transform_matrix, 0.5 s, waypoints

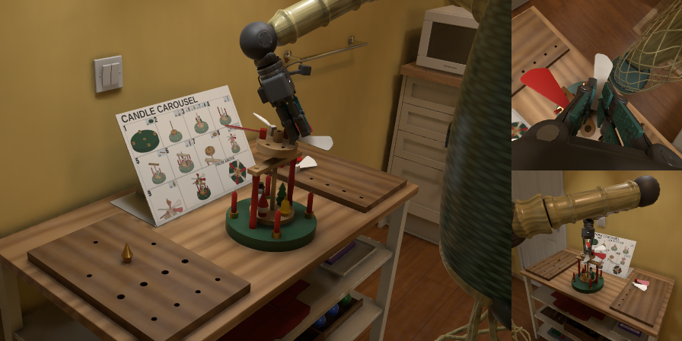R 561 -339 279, -46 -12 -88, -26 97 0, 13. Base. Camera 143 893 752, 36 -84 -41, -91 -41 6
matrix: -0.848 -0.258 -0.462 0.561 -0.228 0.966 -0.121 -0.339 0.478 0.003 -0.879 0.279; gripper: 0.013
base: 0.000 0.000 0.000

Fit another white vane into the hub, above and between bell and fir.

matrix: -0.825 -0.259 -0.503 0.563 -0.222 0.966 -0.133 -0.339 0.520 0.002 -0.854 0.283; gripper: 0.000
base: 0.000 0.000 0.001
